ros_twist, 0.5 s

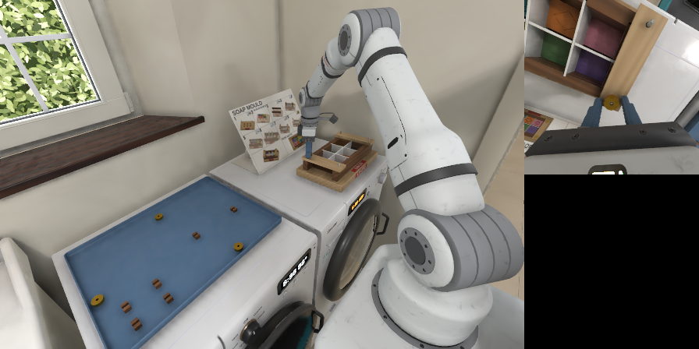R 568 -375 959, -1 0 -100, -51 86 0, 36. Base. Camera 78 351 1424, 61 -57 -54, -71 -70 -7

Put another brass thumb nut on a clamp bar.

twist: {linear: {x: 0.018, y: 0.044, z: 0.068}, angular: {x: 0.01, y: 0.00, z: 0.12}}
gripper: {position: 0.040}
cmd_vel: {linear: {x: 0.000, y: 0.000}, angular: {z: 0.000}}
